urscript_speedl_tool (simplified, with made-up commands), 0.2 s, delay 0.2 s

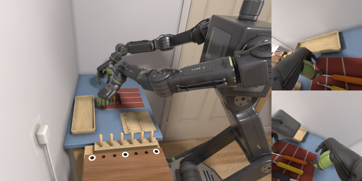R -159 507 945, 3 96 -29, -100 0 -10, 17, tips 15 24 124, 15 69 125, 7 43 74, -10 40 66, -21 39 60. L -127 550 771, -6 100 6, 75 0 67, 16, tips 15 -25 124, 15 -69 125, 6 -43 75, -10 -40 66, -21 -39 60. Base. Camera 565, 3 50 86, 100 -7 0

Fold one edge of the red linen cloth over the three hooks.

right: speedl(in_tool([0.000, 0.000, 0.000, 0.00, 0.00, 0.00]), a=5)
right: rq_move(210)
right: set_thumb([0.000, 0.000, 0.000])
right: set_index([0.000, 0.000, 0.000])
right: set_middle([0.000, 0.000, 0.000])
right: set_ring([0.000, 0.000, 0.000])
right: set_little([0.000, 0.000, 0.000])
left: speedl(in_tool([0.000, 0.011, 0.002, 0.00, 0.00, 0.00]), a=5)
left: rq_move(234)
left: set_thumb([-0.001, -0.008, 0.000])
left: set_index([0.000, 0.010, 0.000])
left: set_middle([0.000, 0.000, 0.000])
left: set_ring([0.000, 0.000, 0.000])
left: set_little([0.000, 0.000, 0.000])
set_base([0.000, 0.000, 0.00])
